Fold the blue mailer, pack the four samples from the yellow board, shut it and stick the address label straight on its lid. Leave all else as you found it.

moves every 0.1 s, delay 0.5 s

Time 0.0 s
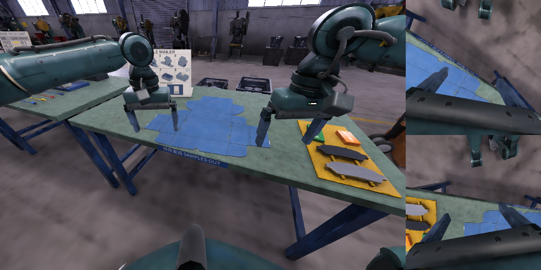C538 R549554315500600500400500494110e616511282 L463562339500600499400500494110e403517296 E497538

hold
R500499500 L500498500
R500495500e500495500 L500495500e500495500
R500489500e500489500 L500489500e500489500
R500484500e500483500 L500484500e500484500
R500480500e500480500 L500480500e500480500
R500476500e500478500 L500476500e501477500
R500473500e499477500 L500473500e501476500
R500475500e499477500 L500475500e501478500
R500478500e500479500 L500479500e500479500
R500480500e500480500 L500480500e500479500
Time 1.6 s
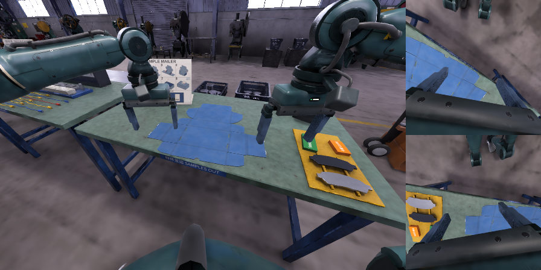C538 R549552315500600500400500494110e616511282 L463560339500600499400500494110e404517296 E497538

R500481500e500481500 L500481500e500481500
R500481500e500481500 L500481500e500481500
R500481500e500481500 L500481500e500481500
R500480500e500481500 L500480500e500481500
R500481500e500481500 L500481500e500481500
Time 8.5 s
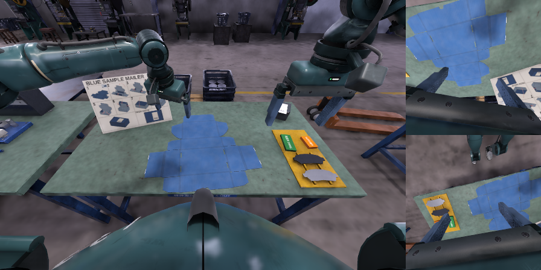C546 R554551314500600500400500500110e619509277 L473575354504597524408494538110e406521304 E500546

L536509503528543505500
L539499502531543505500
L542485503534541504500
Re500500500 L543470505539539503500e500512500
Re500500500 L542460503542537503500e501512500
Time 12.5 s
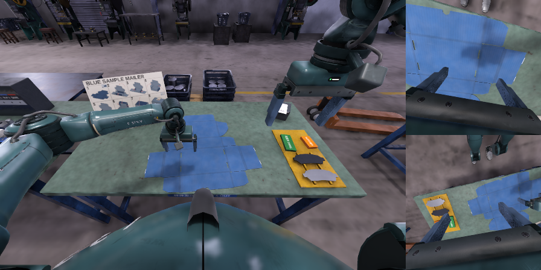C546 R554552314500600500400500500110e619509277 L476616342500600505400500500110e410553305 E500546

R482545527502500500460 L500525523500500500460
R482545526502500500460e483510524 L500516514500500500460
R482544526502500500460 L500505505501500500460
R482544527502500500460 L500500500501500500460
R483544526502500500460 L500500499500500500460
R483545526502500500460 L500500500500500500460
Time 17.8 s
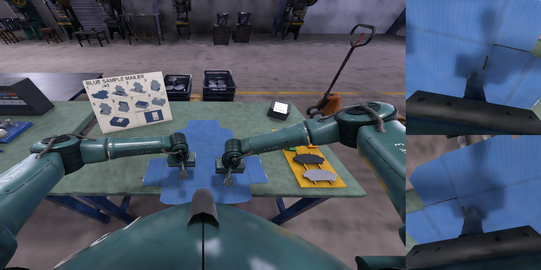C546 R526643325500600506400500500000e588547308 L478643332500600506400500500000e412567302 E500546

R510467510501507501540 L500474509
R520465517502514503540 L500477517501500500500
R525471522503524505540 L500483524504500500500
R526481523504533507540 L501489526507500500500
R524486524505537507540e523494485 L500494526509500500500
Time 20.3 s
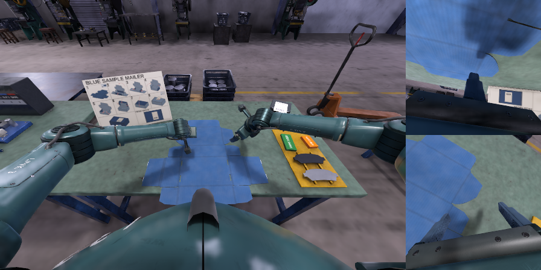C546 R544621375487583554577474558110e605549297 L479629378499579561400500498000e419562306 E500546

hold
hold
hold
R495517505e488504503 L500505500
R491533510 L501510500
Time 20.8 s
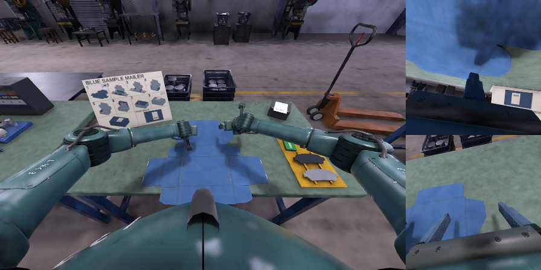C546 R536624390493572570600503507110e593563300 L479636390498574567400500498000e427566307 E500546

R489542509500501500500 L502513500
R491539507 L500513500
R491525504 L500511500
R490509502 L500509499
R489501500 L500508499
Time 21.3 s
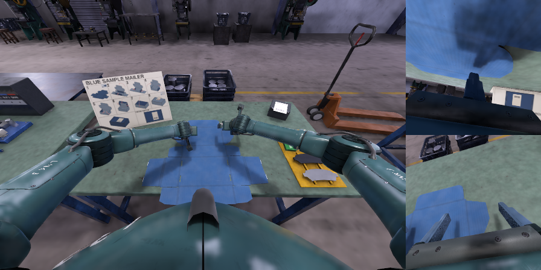C546 R535629392494571570600504504110e589566301 L479638390498574567400500498000e429567307 E500546

R490502500 L500511499
R493502501
hold
R500502501
hold
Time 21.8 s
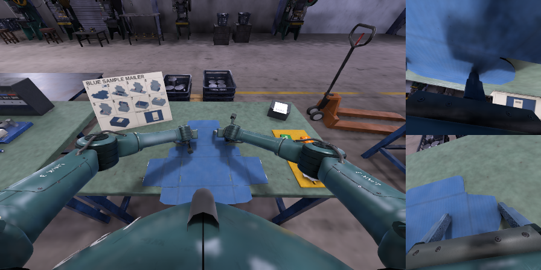C546 R530641395495571571600504503110e577573302 L479642391498574567400500498000e432569307 E500546

hold
hold
R500503502
R501504502
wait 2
R496500502
R492495501
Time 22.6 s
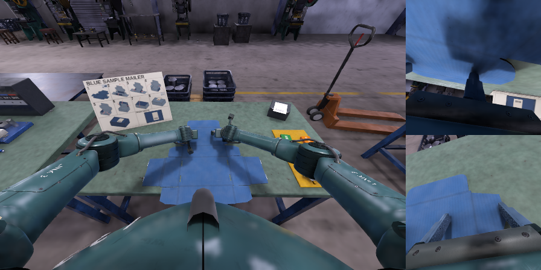C546 R527641395495570571600504503110e575574303 L479642391498573568400500498000e432570307 E500546

R491490501
R494487501
R495486502
R493487502
R491488501
R490489501
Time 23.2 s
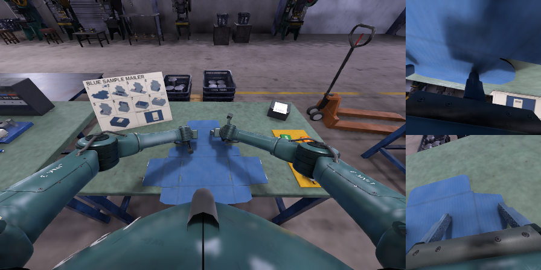C546 R525640394495571571600504503110e574574303 L479642391498573568400500498000e432570307 E500546

R489490501
R489492501
R491494501
R495497502
R506503502e504497500
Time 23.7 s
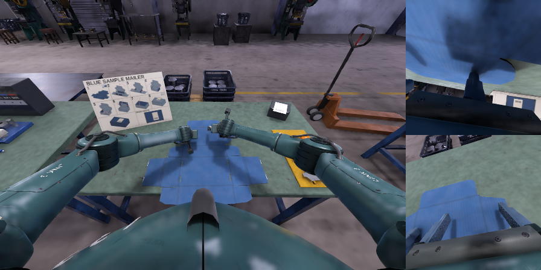C546 R522633395495571571600504503110e575571305 L479642391498573568400500498000e432570307 E500546

R517510502e511499497
R521517502
R517521501500500501500 L500508498498500500540
R516512499499501508500 L500491491498499499540
R516500496497502515500 L500474481497497498540
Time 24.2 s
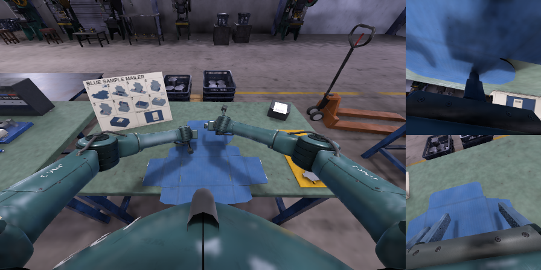C546 R518629394495571571600504503110e573569306 L479642391498573568400500498000e432570307 E500546

R516492494497502519500 L499468474495488495540
R515491493497502519500 L499479468491478491540
R516493494497503519500 L499492467489473489540
R516493495496503520500 L498499468489472489540
R513493495496503520500e522494490 L499501468489472489540e501510496
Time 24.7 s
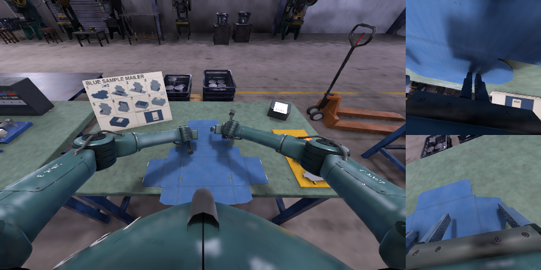C546 R527635394490571570599512502110e579571303 L479640388498574567400500497012e430569306 E500546

R512493495497503520500e519493492 L500501469489472489540e501511495
R509496495497502520500 L500502469489473489540
R508498496496502519500 L500501470489473490534
R507497497496502519500 L501501469489473490500
R506496497497503520500 L502501469490473489500
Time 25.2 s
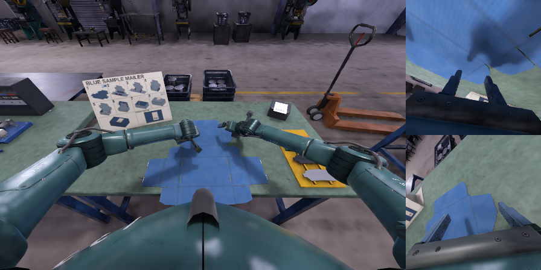C546 R535631391469568566589545495110e593571296 L478633372487585551411512457057e424567306 E500546

R506496497497503520500 L501502469490472489500
R506496497497502520500 L502501469489473489500
R507495497497502520500 L502502469489473489500
R507495496497503520500 L502505468490474490500
R507495497497503520500 L502517467492479492500
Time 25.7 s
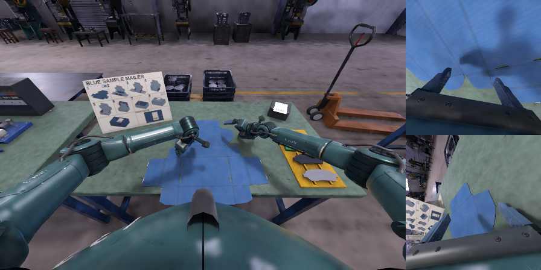C546 R540628389450558564568572487110e601568293 L479633356485595526445514417102e424572303 E500546

R506496498497502518500 L502527469494486494500
R504497499498501512500 L502526479497493497500
L500518493e501510492
L500512500
R500501500 L500510501
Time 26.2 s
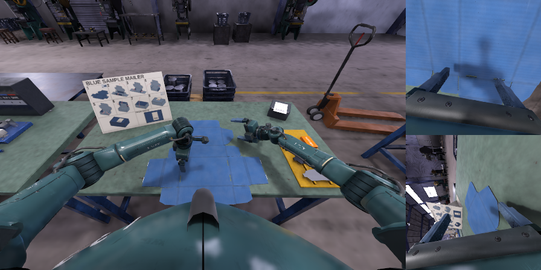C546 R544626387436542565538590479110e601580284 L480634339496600504493504400104e419578298 E500546

L500511500500500500500
L500513500
hold
hold
R498504502501499493500 L500501500
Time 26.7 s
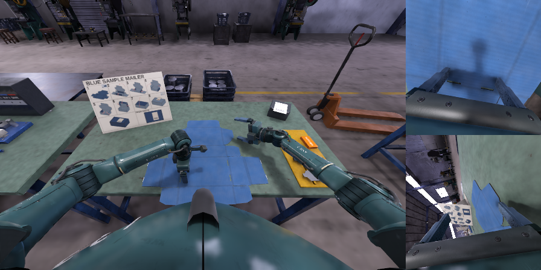C546 R546625387432534565524594477110e599584281 L480644333500600500502500400104e418584292 E500546

R495506503502498487500 L500489502501501500460
R494505503503498484500 L500475513502504501460
R493503502503498484500 L499467525504508503460
R494504502503498484500 L498475531507516507460
R495505503502498484500 L498489532509523509460
R495506502502498484500 L498497531510526510460
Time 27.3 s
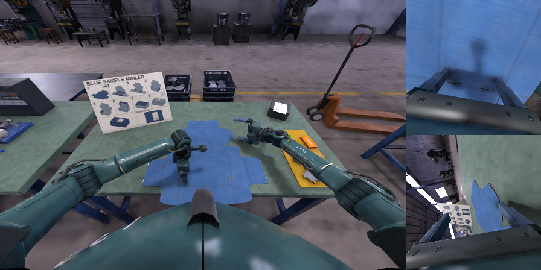C546 R545626387433536565528593477110e599584282 L480644333500600499502499400104e418584293 E500546

R495505502502498484500 L497499530510526511460
R495505502502498483500 L498499530510526511460
R495504503503498484500 L498499530510526510460
R495504503503498484500 L499499530510526510460
R495505502502498484500 L499499529511527511500
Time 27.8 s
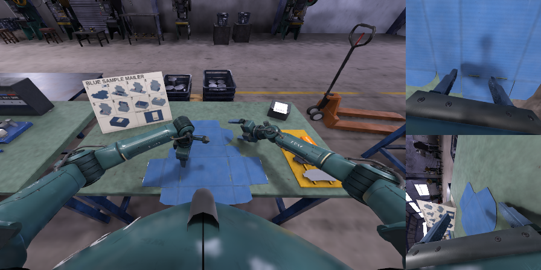C546 R542628388442550564554583484110e602575287 L480633344492599509480507402067e421576299 E500546

R496505504503498484500 L500499529511526510500
R495506503503498484500 L500499529510526510500e500496502
R495507504503498484500 L500499530510526510500
R495506504503498484500 L501498529510526510500
R497507505503498484500 L500499530510526511500
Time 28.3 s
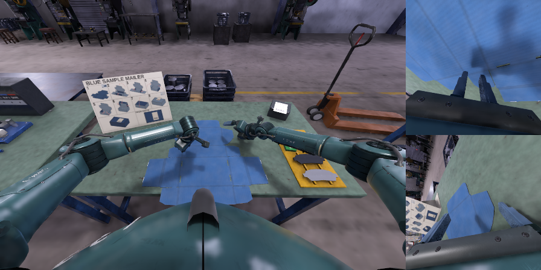C546 R539630389456562565576564491110e600565295 L479632360484593532435515425022e424570304 E500546

R496507505503498484500 L501503530510525510500
R496507505502498484500 L501514532508520508500
R496507505502498484500 L501524531505514505500
R496507505503498484500e481499509 L501523519503507502500
R496508504503498485500 L500516506
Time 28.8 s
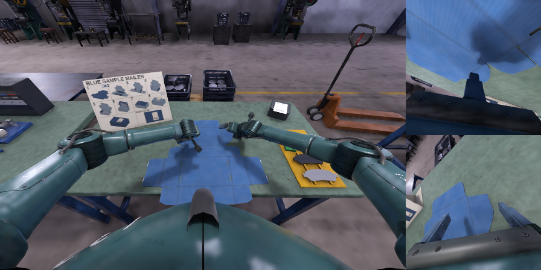C546 R536633391472569567592540497110e594567298 L479632375489583555406510466000e424567306 E500546

R497509503502498490500 L500512500
R498512501 L500510500
R499514501 L501508500500500500500
R499514501 L500509499
R499509501
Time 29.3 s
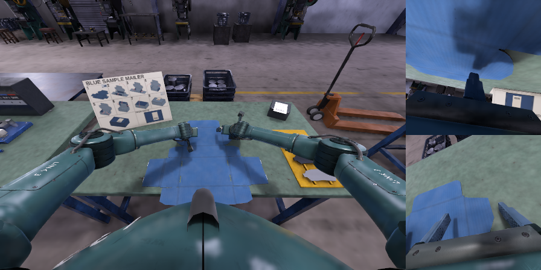C546 R534637393490571570599512502110e584568302 L479639390498574567400499498000e430568306 E500546

hold
hold
R495507501
R490507501
R485508500
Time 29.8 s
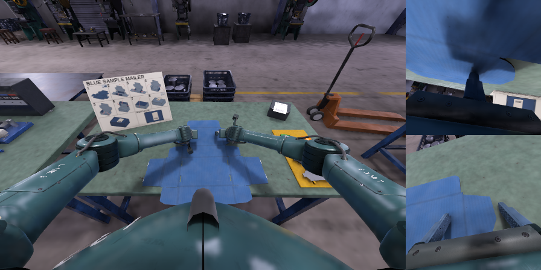C546 R533642395495570571600504504110e579571304 L479643391498573568400500498000e432570307 E500546

R485508500
R488508499
R489508499
R489508499498498501500
hold
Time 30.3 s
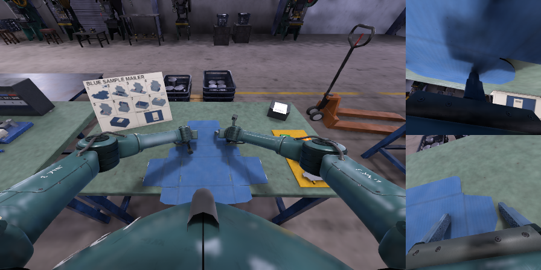C546 R532642395495570572600503503110e577571304 L479643391498573568400499498000e432570307 E500546

hold
R491502499
R491496500
R490490501 L501509499
R488485501
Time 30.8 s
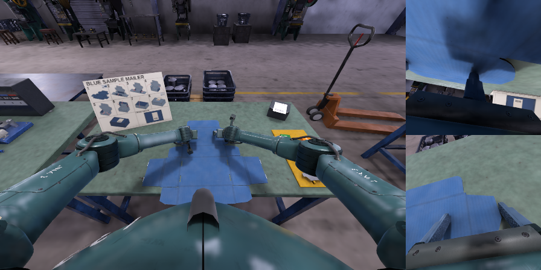C546 R530642396496570572600503502110e575572305 L479643391498573568400499498000e431570307 E500546

R487484500
R485485499
R483486499
R481488499
R480490499
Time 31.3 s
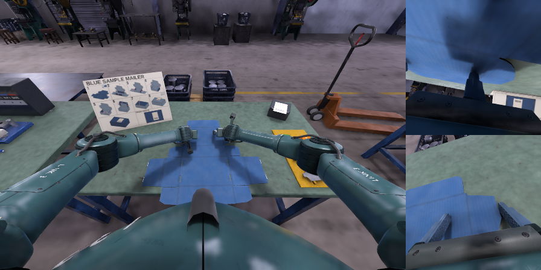C546 R530641396497571571600503502110e576570304 L479642391498573568400499498000e431570306 E500546

R479493499
R481496499
R485500499
R497507500e502499500
R508514500
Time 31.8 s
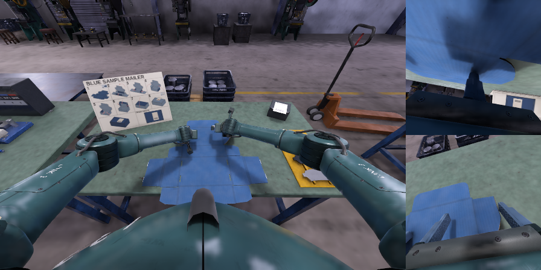C546 R527633396497570571600502502110e577567306 L478643391498573568400499498000e431570307 E500546

R515520501
R515521500499499503500 L502506497498500499540
R512512498498501509500 L502489490498499499540
R512501495497502516500 L502472480497497498540
R513494493497503520500 L500467474495488495540
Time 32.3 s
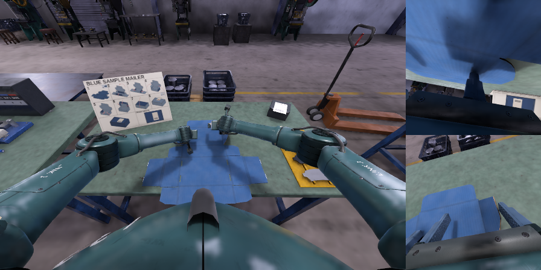C546 R523629396497570571600501503110e575566307 L479643391498573568400499498000e432570307 E500546

R513493492497503520500 L499480468491478491540
R512494493497503520500 L499493467489473489540
R512494494497503520500e524495490 L498499468489472489540
R511494494497502519500 L499501469489472489540
R509495495496502519500 L500501469489472489540
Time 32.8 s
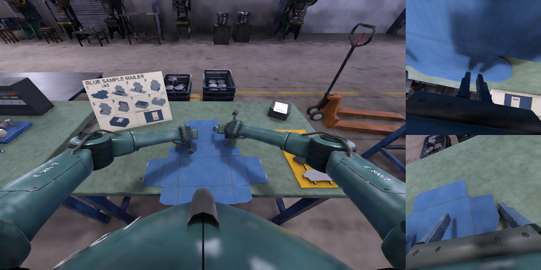C546 R530636394489571569599514502110e582568303 L479637386498574567400500496019e427567306 E500546

R508496495496502520500 L500501469489472489540
R507497496497503520500 L500502469489473489500
R507497497497503518500 L500502471490474490500
R505497497497502517500e506515487 L501501472490475491500
R505496497497502518500 L502501472490476490500
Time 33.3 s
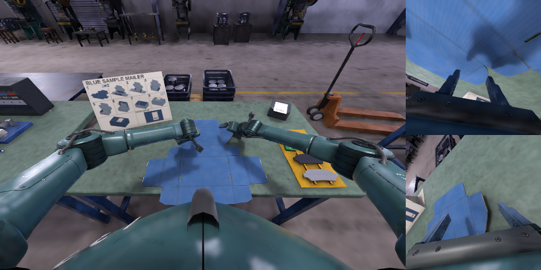C546 R537632391467567566588548495110e596566297 L479632370486586549413513452064e424568305 E500546

R506497496496502519500 L502501471490474489500e495514490
R506495497497502520500 L502502469490473489500e493516487
R507495497497502520500 L502504468489473490500e492516486
R507496497498503520500 L503513467491478491500
R508495498498503519500 L502525467494484494500
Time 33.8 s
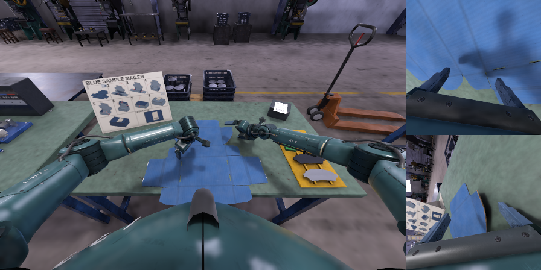C546 R541630389450557565567574487110e601567293 L479632355485596525448514415104e423572303 E500546

R505497498498502514500 L501527476496491497500
L501520490
R500500500 L500513499
R500500500500500500500 L500511500
L500509500
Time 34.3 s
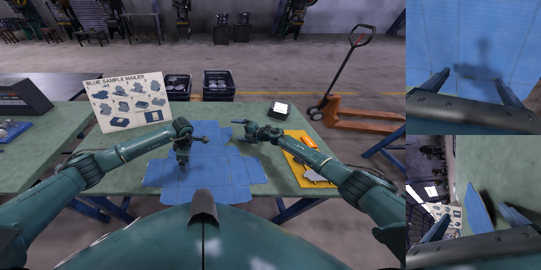C546 R545628387436541565536591479110e600581283 L480635339497600503493503400104e419580296 E500546

L500511500
hold
hold
R484505508
R468508514
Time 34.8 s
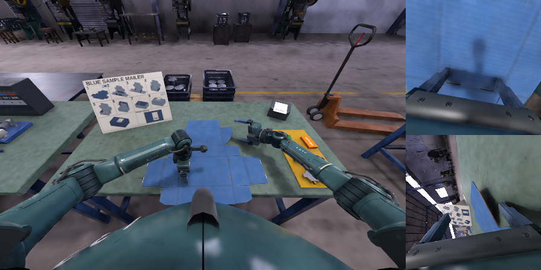C546 R546627387432534565524594477110e598585282 L481644333500600499501499400104e418585292 E500546

R458506516500499500500
R462503513
R473499507
R486493501502500499500
R492482495505499499500
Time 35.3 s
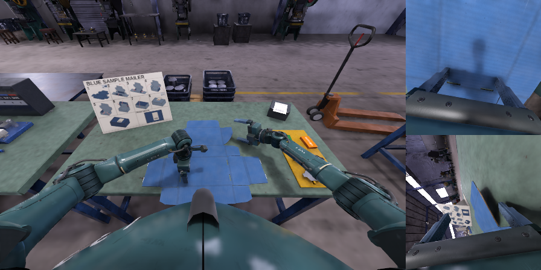C546 R544628388432534565524594477110e597585283 L481644333500600499501499400104e418585293 E500546

R493472490508498498500
R494467485509497498500
R495465481510497498500
R495466475511496498500
R495469471513494497500
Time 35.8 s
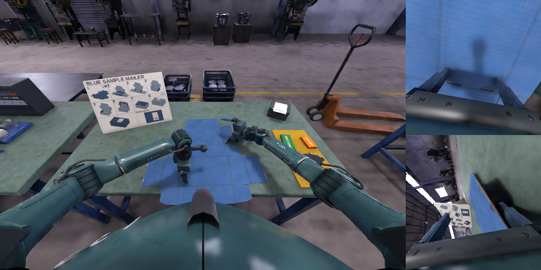C546 R529628392432534565526594478110e588585289 L481644333500600499502499400104e418585293 E500546

R495473467514493497500
R495477468514494497500
R495486478509496498500
R496494491
hold
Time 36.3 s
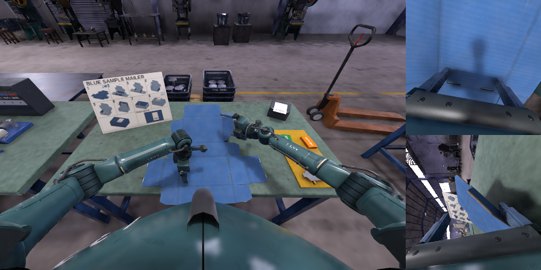C546 R527612384431526568532595496110e601581283 L481644333500600499502499400104e418585293 E500546

hold
R497509516493500504500
R497520532486502506500
R498529539484504507500
R500534535485505506500
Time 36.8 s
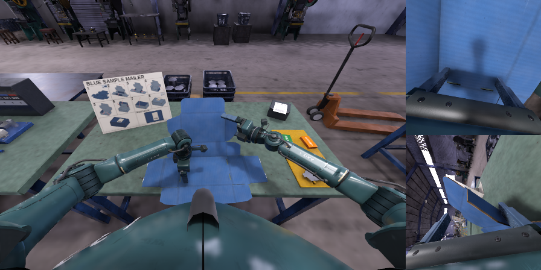C546 R526602372428517568537592516110e608581275 L480644333500600499502499400104e418585293 E500546

R502534526487504505500
R504531518490502503500 L500510499501501499500
R505530514491502502500 L498500500501500496500
R502528511492502502500 L494489500501499492500
R486522500498500499500 L485485501501499487500
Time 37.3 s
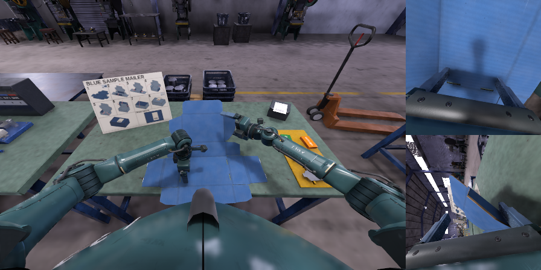C546 R526609382429523567532595501110e601582282 L481644333500600499502499400104e418585293 E500546

R471515488504498497500 L476488500501500484500
R476509487 L471494499501501483500
R491503495 L471495499501501483500
L471498500501500484500
L470500500501500484500
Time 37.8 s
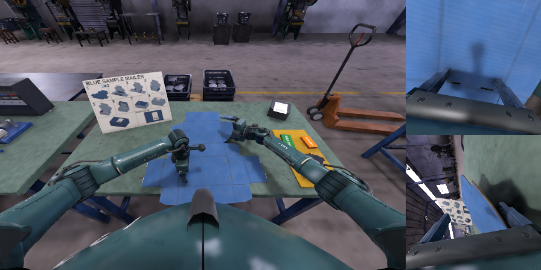C546 R527625391431531565526595482110e588586288 L479642332505600500503499400104e415584291 E500546

L469502499500500484500
L469502499500500485500
L468504499501500486500
L469507500501500488500
L480509500500500493500
